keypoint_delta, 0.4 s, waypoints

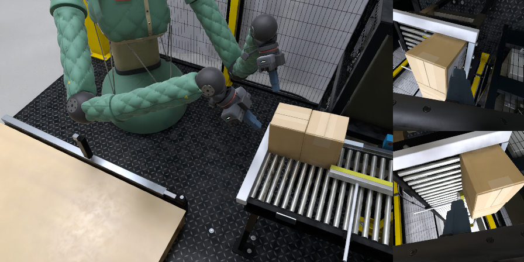R 195 688 589, 73 65 -21, 35 -9 93, 0. L 286 687 761, 28 80 -52, 58 29 76, 0. Camera 1377, 1 77 63, 100 -1 0

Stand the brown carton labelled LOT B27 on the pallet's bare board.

R535517491501501500501501500 L531517483501499500500499500
